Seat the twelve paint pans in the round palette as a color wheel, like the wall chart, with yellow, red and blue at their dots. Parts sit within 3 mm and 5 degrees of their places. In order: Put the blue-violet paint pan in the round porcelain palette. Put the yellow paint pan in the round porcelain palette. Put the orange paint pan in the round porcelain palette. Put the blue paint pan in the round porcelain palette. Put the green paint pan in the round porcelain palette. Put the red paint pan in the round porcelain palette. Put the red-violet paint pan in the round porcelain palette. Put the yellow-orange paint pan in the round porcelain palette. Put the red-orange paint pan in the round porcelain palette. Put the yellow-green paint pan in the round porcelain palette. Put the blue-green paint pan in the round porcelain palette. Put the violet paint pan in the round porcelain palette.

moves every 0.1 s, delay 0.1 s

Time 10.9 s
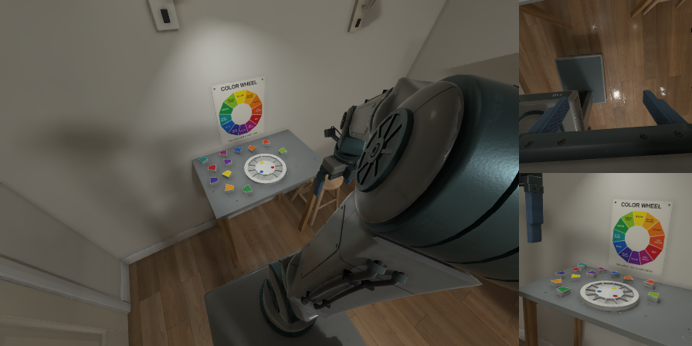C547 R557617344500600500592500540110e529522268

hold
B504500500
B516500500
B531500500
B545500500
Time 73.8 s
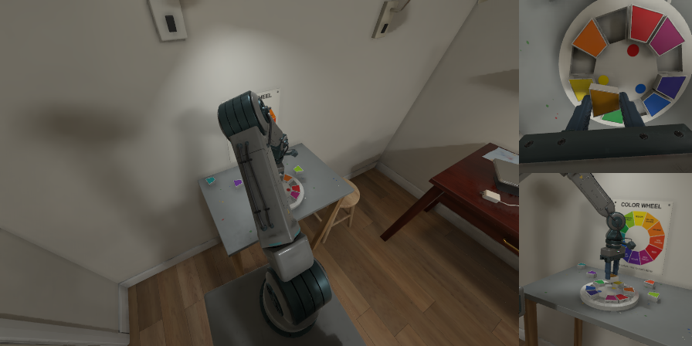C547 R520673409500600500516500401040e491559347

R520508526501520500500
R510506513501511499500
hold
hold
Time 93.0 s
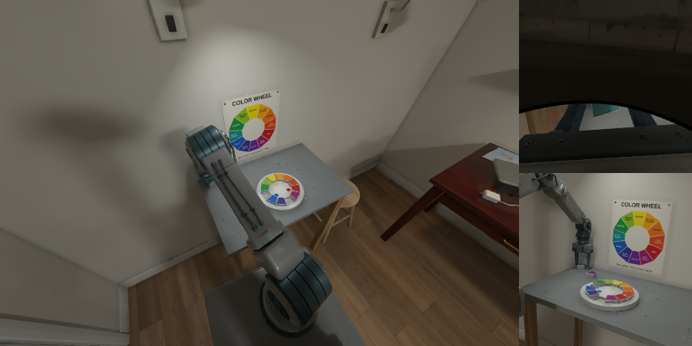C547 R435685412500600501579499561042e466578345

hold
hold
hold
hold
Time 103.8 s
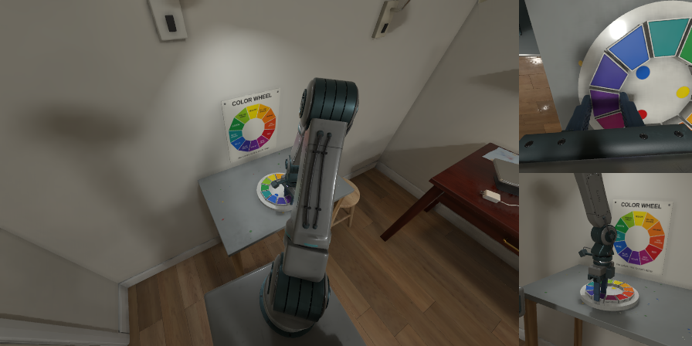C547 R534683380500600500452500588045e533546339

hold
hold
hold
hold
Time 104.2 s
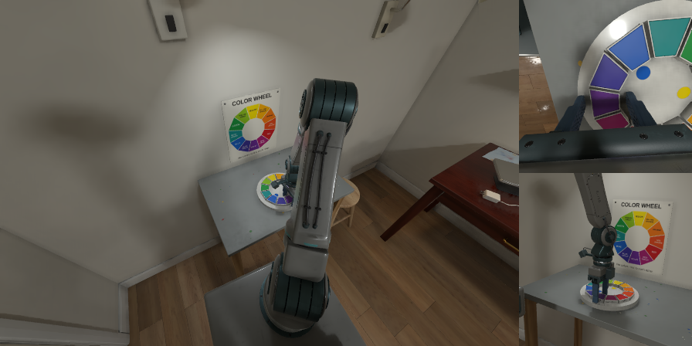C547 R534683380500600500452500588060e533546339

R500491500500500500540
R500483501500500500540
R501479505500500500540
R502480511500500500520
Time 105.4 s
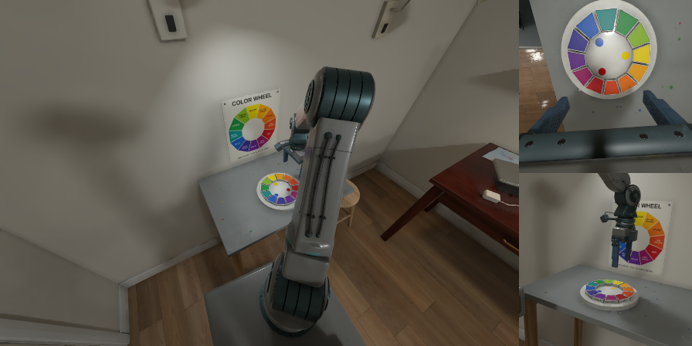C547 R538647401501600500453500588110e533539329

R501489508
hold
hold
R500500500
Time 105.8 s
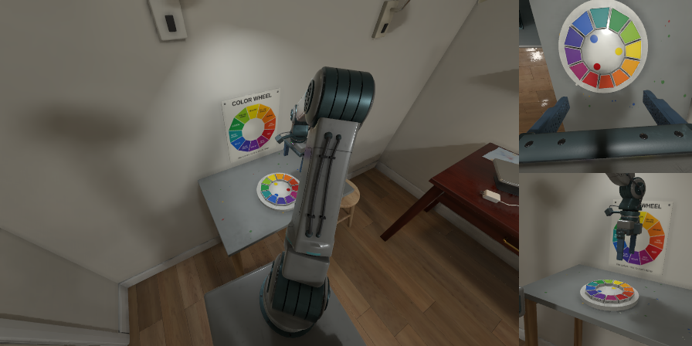C547 R538644403501600500453500588110e533539329

hold
hold
hold
hold
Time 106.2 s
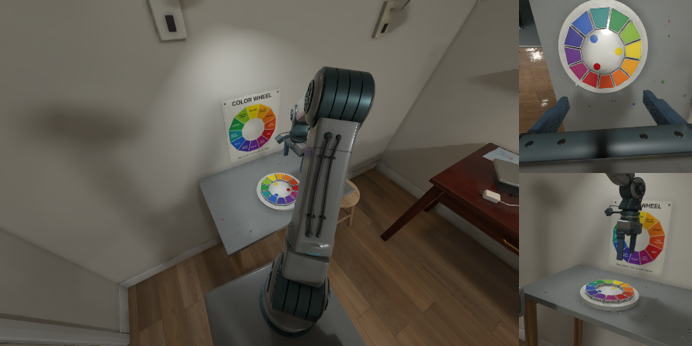C547 R538644403501600500453500588110e533539329

hold
hold
hold
hold
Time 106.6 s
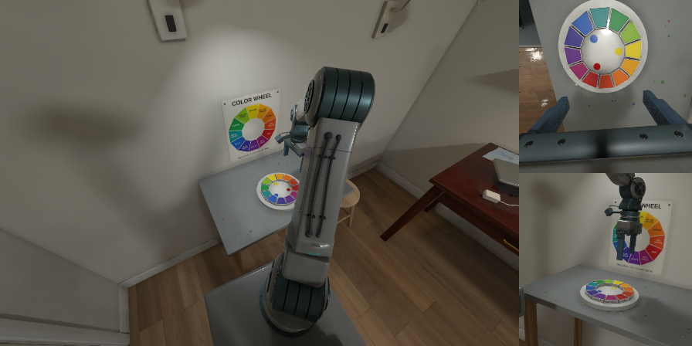C547 R538644403501600500453500588110e533539329

hold
hold
hold
hold
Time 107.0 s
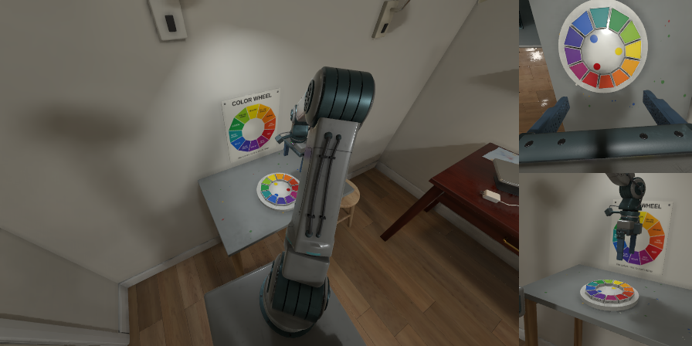C547 R538644403501600500453500588110e533539329

hold
hold
hold
hold
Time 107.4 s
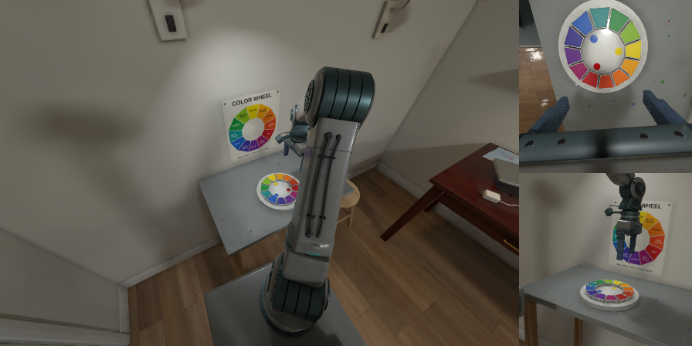C547 R538644403501600500453500588110e533539329

done
